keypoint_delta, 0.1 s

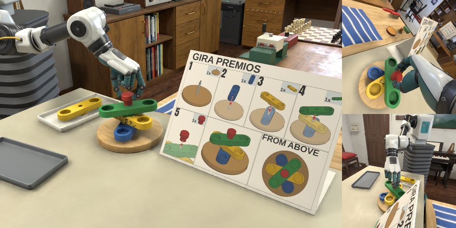R -127 405 948, -1 100 -1, 98 1 -17, 29, tips 15 24 124, 24 68 125, 6 69 125, -10 41 57, -22 41 52. Base. Camera 544, 0 44 90, 100 0 0

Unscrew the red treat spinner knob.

R501500499515500484485500519t501521494i499489497m501490497r500500500l500501499 B500500500
